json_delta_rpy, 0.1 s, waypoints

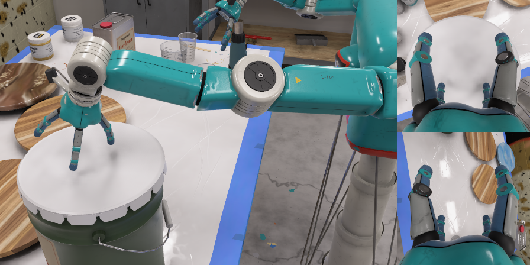R 541 -193 367, 47 58 -67, 73 -68 -7, 126, tips 0 -73 123, 72 0 123, 0 72 123, -73 0 123. L 686 433 395, 37 -15 -91, 34 -90 29, 126, tips 0 73 123, 73 0 123, 0 -73 123, -73 0 123. Camera 252 1113 951, 20 -79 -58, -97 -24 0

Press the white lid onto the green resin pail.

{"right": {"position": {"x": -0.4, "y": 1.5, "z": 0.8}, "rotation": {"roll": -0.1, "pitch": 0.1, "yaw": 0.1}, "thumb": {"thumb_x": 0.0, "thumb_y": 0.1, "thumb_z": 0.0}, "ring": {"ring_x": 0.9, "ring_y": 0.0, "ring_z": 0.0}}, "left": {"position": {"x": 0.9, "y": 2.0, "z": -4.4}, "rotation": {"roll": 0.3, "pitch": 0.2, "yaw": 0.5}, "thumb": {"thumb_x": 0.0, "thumb_y": -1.0, "thumb_z": 0.2}, "index": {"index_x": -0.1, "index_y": 0.0, "index_z": 0.1}, "middle": {"middle_x": 0.0, "middle_y": 0.1, "middle_z": 0.1}, "ring": {"ring_x": 0.5, "ring_y": 0.0, "ring_z": -0.2}}}
